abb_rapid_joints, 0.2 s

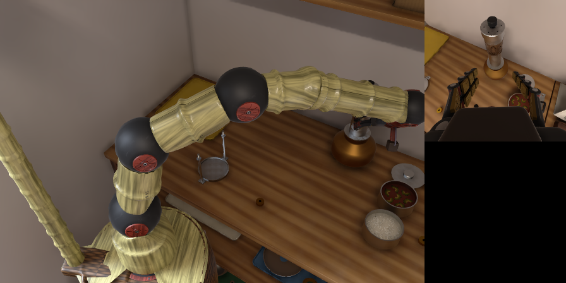R joints 68 15 42 56 44 62 -93, 454 -606 288, 64 6 -77, 9 -100 -1, 88. Torso joints 248. Base. Camera -483 -343 1141, 68 17 -72, 18 -98 -7
MoveAbsJ [68.4,15.3,42.2,55.9,44.2,62.2,-93.1], vmax, fine, tool0;
g_MoveTo 88.0;
Set_torso [248.5];
Set_base [0.0,0.0,0.0];

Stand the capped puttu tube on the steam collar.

Stop;
